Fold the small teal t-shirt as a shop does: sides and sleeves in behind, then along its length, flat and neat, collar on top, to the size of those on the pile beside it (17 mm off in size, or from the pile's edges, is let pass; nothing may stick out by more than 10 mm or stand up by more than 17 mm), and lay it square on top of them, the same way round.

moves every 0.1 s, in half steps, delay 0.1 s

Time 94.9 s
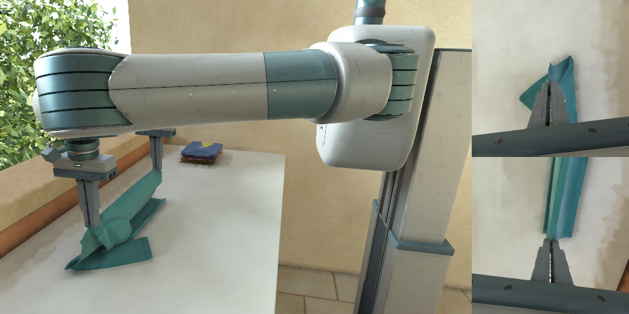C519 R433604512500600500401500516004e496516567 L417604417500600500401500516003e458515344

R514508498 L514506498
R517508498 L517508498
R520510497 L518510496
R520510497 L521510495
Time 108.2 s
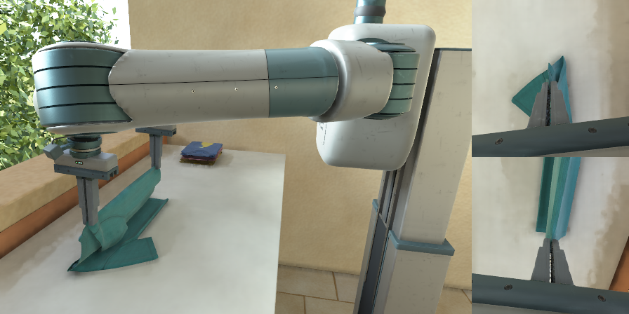C519 R433602512494600501401494516004e497514568 L417602417494600501402494517003e459513343

R522510496 L523508499503500508500
R517506498502500505500 L515506497
R510502498
hold
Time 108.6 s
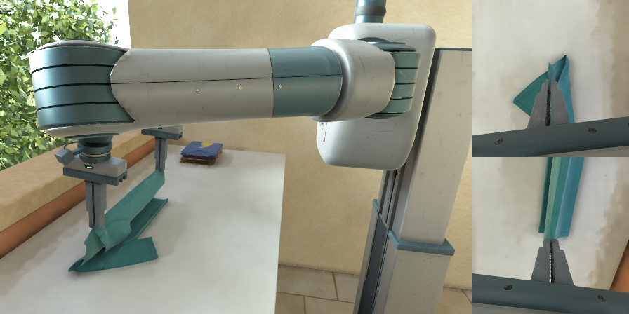C519 R436604512490599502402490516004e499515570 L420604416490600502402490516003e460513340

hold
hold
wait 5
R504502500499500502500 L507502499499500502500
R510506498500500504500 L510506498500500504500
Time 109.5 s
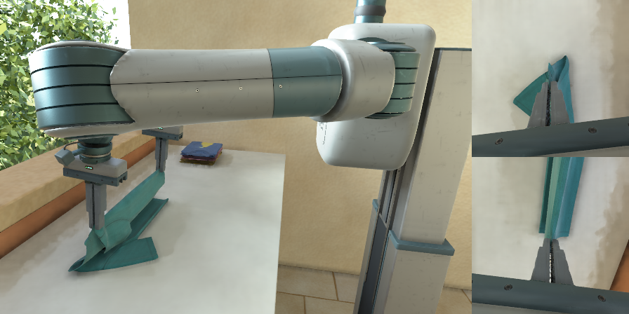C519 R436604512490599502402490516004e499515571 L420604416490600502402490516003e460513340

R514510498502500505500 L514510498499500506500
R517512498501500507500 L517512498501500507500
R518512496501500507500 L520514497501500507500
R520514497501500507500 L520516497503500508500
